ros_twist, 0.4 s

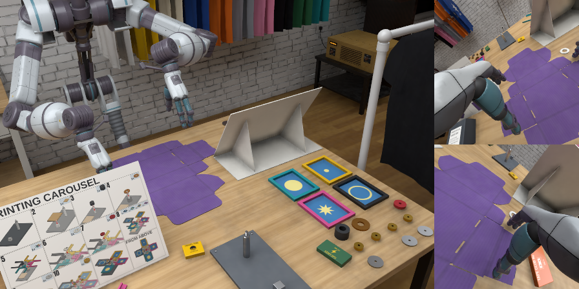R 834 -207 37, -10 0 -100, 99 4 -10, 119, tips 21 -14 152, 30 130 154, 6 130 155. L 801 124 195, -8 -1 -100, -100 -3 8, 119, tips 21 14 152, 30 -130 154, 6 -130 154. Base. Camera 2092 -444 907, -74 42 -52, 52 85 -4

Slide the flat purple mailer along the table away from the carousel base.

right_twist: {linear: {x: 0.000, y: 0.000, z: 0.000}, angular: {x: 0.00, y: 0.00, z: 0.00}}
right_gripper: {position: 0.119}
right_thumb: {thumb_x: 0.000, thumb_y: 0.000, thumb_z: 0.000}
right_index: {index_x: 0.000, index_y: 0.000, index_z: 0.000}
right_middle: {middle_x: 0.000, middle_y: 0.000, middle_z: 0.000}
left_twist: {linear: {x: 0.120, y: 0.066, z: -0.168}, angular: {x: 0.01, y: 0.05, z: 0.03}}
left_gripper: {position: 0.119}
left_thumb: {thumb_x: 0.000, thumb_y: 0.000, thumb_z: 0.000}
left_index: {index_x: 0.000, index_y: 0.000, index_z: 0.000}
left_middle: {middle_x: 0.000, middle_y: 0.000, middle_z: 0.000}
cmd_vel: {linear: {x: 0.000, y: 0.000}, angular: {z: 0.000}}
